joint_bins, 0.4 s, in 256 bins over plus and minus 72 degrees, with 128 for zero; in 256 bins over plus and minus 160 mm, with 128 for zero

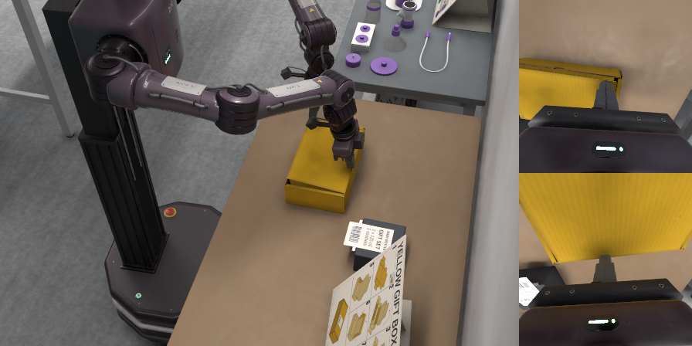R joints 86 9 -106 59 -64 -1 146, 613 -38 100, 17 6 -98, 8 99 7, 0. L joints 91 30 -110 91 -66 6 146, 485 111 106, -6 -11 -99, 8 99 -12, 0. Torso joints 791. Base. Camera 702 -1285 1456, -18 64 -74, 98 21 -6

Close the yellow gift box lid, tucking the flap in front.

123 124 126 119 132 129 124 0 130 129 129 131 127 127 129 56 128 128 128 128
